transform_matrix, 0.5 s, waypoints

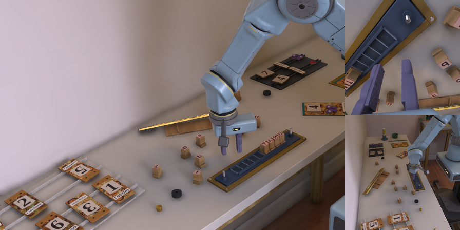R 478 233 63, 0 0 -100, 54 84 0, 28. Camera -297 951 788, 70 -51 -50, -63 -77 -11
matrix: -0.839 0.544 0.003 0.478 0.544 0.839 -0.002 0.233 -0.004 -0.001 -1.000 0.063; gripper: 0.028

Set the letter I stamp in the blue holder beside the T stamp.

matrix: -0.946 -0.324 0.002 0.491 -0.324 0.946 -0.004 0.323 -0.001 -0.004 -1.000 0.059
